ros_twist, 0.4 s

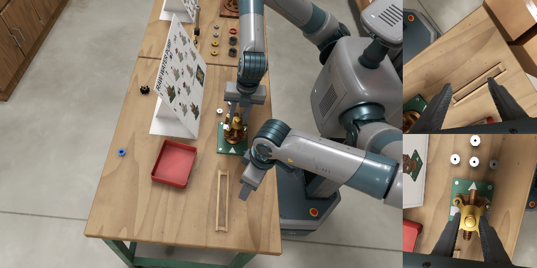R 465 118 132, 0 0 -100, -100 6 0, 35. L 451 392 171, 0 0 -100, 51 86 0, 69. Base. Camera 630 733 944, -4 -56 -83, -100 -2 6

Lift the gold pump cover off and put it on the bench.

right_twist: {linear: {x: 0.001, y: 0.000, z: -0.001}, angular: {x: 0.00, y: 0.00, z: 0.00}}
right_gripper: {position: 0.000}
left_twist: {linear: {x: 0.000, y: 0.000, z: 0.000}, angular: {x: 0.00, y: 0.00, z: 0.00}}
left_gripper: {position: 0.069}
cmd_vel: {linear: {x: 0.000, y: 0.000}, angular: {z: 0.000}}
